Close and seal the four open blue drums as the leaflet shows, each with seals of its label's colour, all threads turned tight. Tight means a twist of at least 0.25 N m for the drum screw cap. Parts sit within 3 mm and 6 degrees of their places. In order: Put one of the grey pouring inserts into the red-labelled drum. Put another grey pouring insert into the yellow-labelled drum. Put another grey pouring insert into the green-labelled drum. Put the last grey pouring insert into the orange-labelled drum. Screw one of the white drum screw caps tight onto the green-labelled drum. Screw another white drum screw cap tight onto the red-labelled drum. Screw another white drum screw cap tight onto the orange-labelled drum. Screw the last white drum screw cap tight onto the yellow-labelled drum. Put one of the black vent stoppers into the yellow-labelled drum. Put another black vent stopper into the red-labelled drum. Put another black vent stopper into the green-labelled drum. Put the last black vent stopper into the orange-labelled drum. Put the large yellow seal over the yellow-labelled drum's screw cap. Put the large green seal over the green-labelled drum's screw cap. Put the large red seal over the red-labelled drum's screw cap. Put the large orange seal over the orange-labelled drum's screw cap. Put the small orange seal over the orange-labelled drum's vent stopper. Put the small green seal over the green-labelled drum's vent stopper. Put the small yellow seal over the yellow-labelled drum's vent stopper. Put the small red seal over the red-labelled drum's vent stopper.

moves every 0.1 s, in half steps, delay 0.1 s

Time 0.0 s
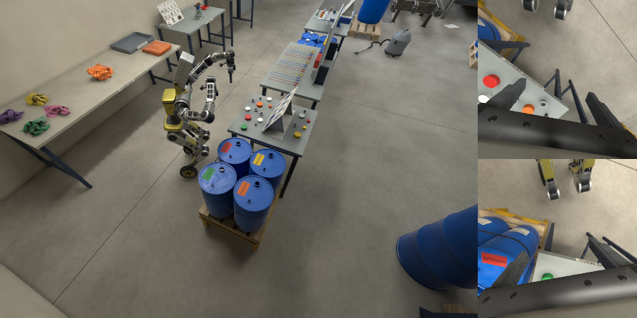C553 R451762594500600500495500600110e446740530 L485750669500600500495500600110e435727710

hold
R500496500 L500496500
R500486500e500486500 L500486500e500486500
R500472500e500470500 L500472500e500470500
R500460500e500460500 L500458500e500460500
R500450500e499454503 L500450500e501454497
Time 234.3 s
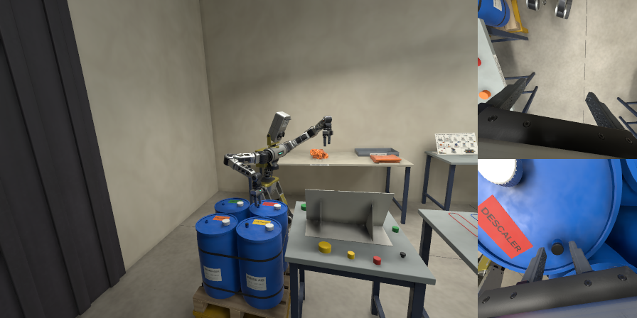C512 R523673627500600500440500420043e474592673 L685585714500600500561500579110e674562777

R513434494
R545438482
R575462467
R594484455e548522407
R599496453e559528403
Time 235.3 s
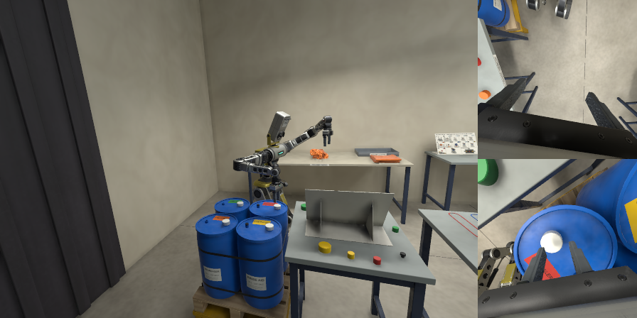C512 R559661611500600500440500420043e495597643 L685585714500600500561500579110e674562778

R600500455
R600500455
R598500454
R599500453
R599500453
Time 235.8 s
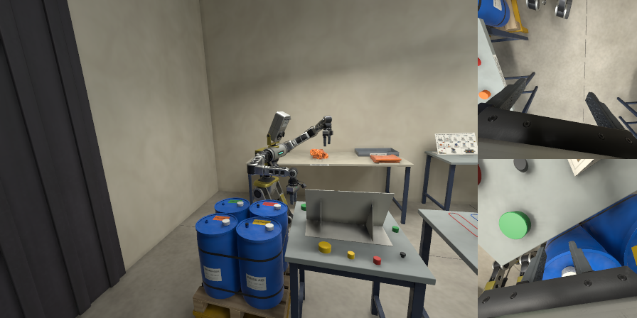C512 R588661597500600500440500420043e527603627 L685585714500600500561500579110e674562777

R599498453e616502487
R598498454e619496497
R590500457
R577500462
R546498475
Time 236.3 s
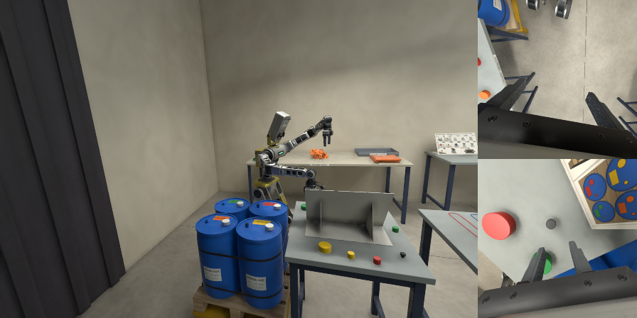C512 R614661585500600501440500420043e559603627 L685585714500600500561500579110e674562777

R515498490
hold
hold
hold
hold
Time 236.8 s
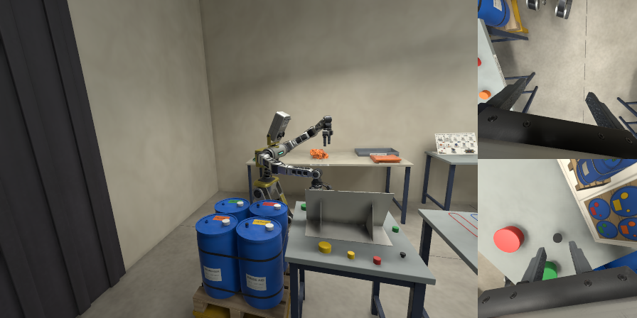C512 R618660583500600500440500420043e561603628 L685585714500600500561500579110e674562777

R499514498
R499528498
R500538500502500499500
R500540500
R500540500
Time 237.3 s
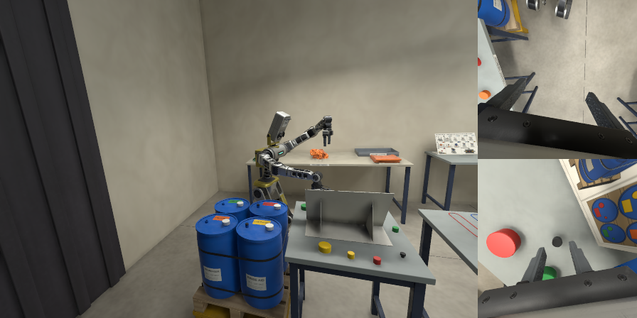C512 R618668583500600500440501420043e562606629 L685585714500600500561500579110e674562777

R500536500
R500528500
R500518500
hold
hold
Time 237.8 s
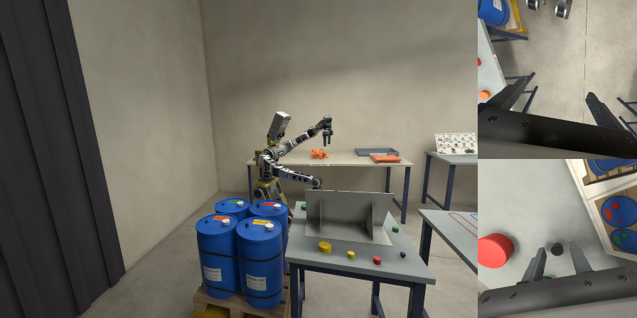C512 R618674583500600500440501420043e563609629 L685585714500600500561500579110e674562777

hold
R500500500500500500466
hold
hold
hold
hold
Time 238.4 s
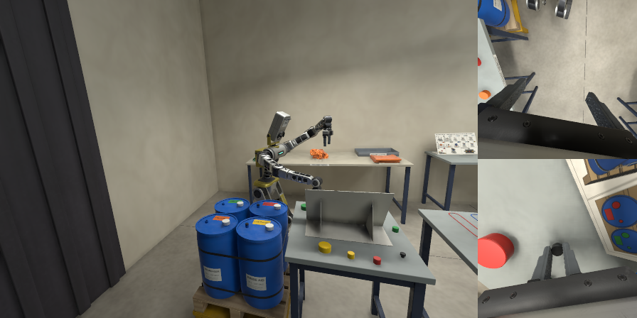C512 R618674583500600500440501420020e563609629 L685585714500600500561500579110e674562777

hold
R500468500
R496438500
R468432503
R438448506500500500500
R414472507
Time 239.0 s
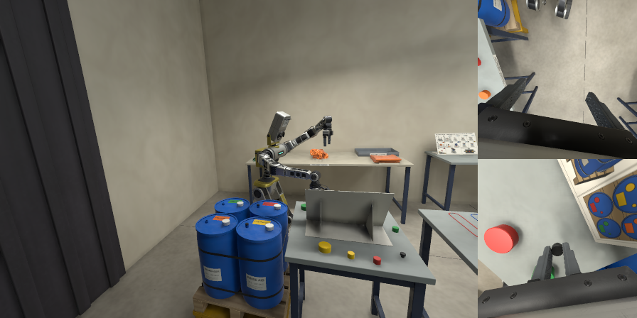C512 R611662584501600500440500420020e553604627 L685585714500600500561500579110e674562777

R402492511
R397500513
R397500513
R398500511
R398500511
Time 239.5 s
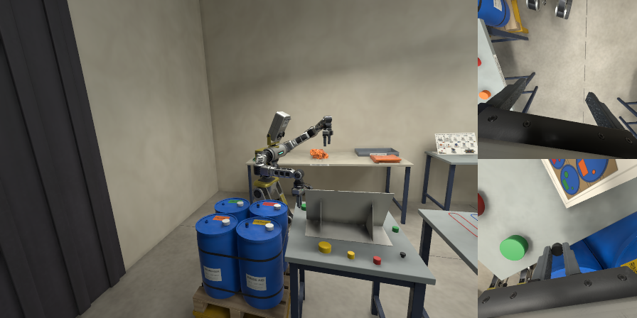C512 R584660587501600500440500420020e525602628 L685585714500600500561500579110e674562777

R399502512
R401500512
R409500510
R422500510
R453500505
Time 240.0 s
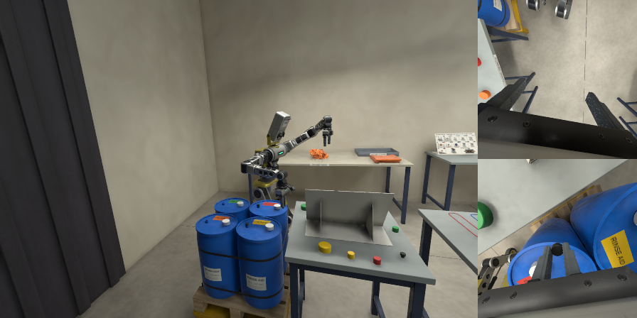C512 R559661590501600500440500420020e504599636 L685585714500600500561500579110e674562777

hold
hold
hold
hold
B498500502
B495500506
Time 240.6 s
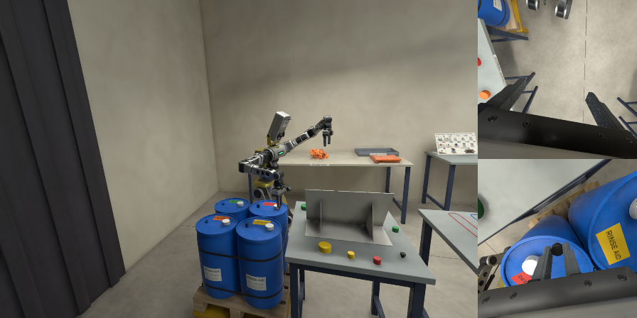C512 R557661590500600500440500420020e503599637 L685585714500600500561500579110e674562778

B490500510
B486500513
B482500517
B478499521
B473499525
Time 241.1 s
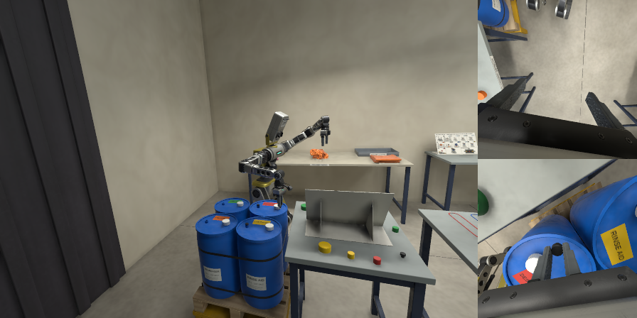C512 R560661594500600500444500417020e503599638 L681585724500600500557500582110e666562788

R501500502 B470499529
L499500503 B466499533
L501500502 B463499536
B459499539
B456498543
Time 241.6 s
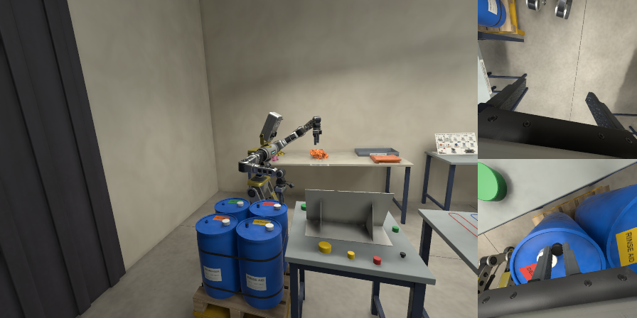C512 R564661604500600500455500411020e502599642 L669585748500600500547500588110e645562811

B452498546
B449498549
R500498500 B446498552
B443497555
R502500499 L498500501 B441496558
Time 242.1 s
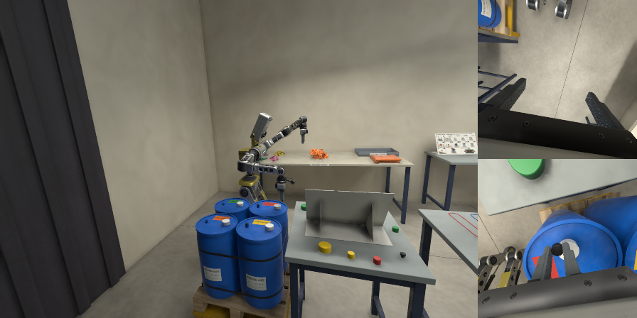C512 R568660621500600500472500404020e500599647 L645585781500600500530500595110e609562840

B438496560
R500500500500498500500 B436497562
B433497564
B432496566
B430495568
